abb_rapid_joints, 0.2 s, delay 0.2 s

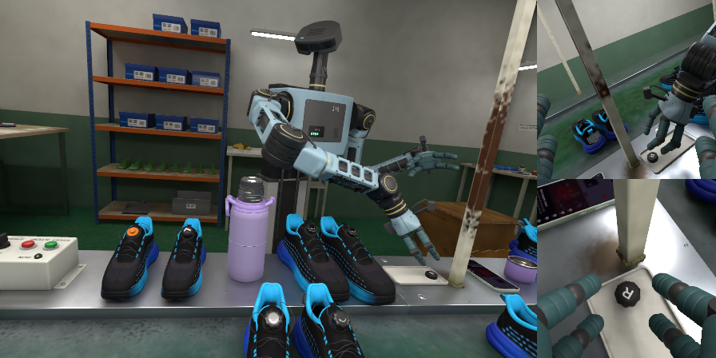R joints 69 22 -100 92 -144 43 -37, 533 50 68, 51 42 -75, 64 -77 0, 38, tips 19 -27 131, 19 27 132, -19 26 131, -19 -27 131. L joints -16 7 35 132 -84 79 -166, 405 230 285, 62 -78 -6, -75 -58 -33, 112, tips 19 66 131, 19 -66 131, -19 -66 131, -19 66 131. Torso joints 699. Base. Camera 902 -726 399, -82 53 -21, 52 85 9
T_ROB_R: MoveAbsJ [69.4,22.0,-99.8,91.8,-143.8,43.3,-36.9], vmax, fine, tool0;
T_ROB_R: g_MoveTo 37.8;
T_ROB_R: Set_thumb [18.6,-26.7,131.2];
T_ROB_R: Set_index [18.6,27.3,131.7];
T_ROB_R: Set_middle [-18.6,26.3,131.4];
T_ROB_R: Set_ring [-18.6,-26.9,131.5];
T_ROB_L: MoveAbsJ [-16.0,7.3,34.9,132.5,-83.6,78.7,-165.6], vmax, fine, tool0;
T_ROB_L: g_MoveTo 111.7;
T_ROB_L: Set_thumb [18.6,66.1,131.0];
T_ROB_L: Set_index [18.6,-66.1,131.0];
T_ROB_L: Set_middle [-18.6,-66.1,131.0];
T_ROB_L: Set_ring [-18.6,66.2,131.0];
Set_torso [698.6];
Set_base [0.0,0.0,0.0];

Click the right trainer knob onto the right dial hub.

T_ROB_R: MoveAbsJ [68.6,17.9,-100.1,84.5,-142.3,40.6,-39.0], vmax, fine, tool0;
T_ROB_R: g_MoveTo 37.4;
T_ROB_R: Set_thumb [18.6,-27.3,131.2];
T_ROB_R: Set_index [18.6,27.5,131.7];
T_ROB_R: Set_middle [-18.6,26.0,131.3];
T_ROB_R: Set_ring [-18.6,-26.7,131.4];
T_ROB_L: MoveAbsJ [-15.9,7.3,34.9,132.4,-83.6,78.7,-165.6], vmax, fine, tool0;
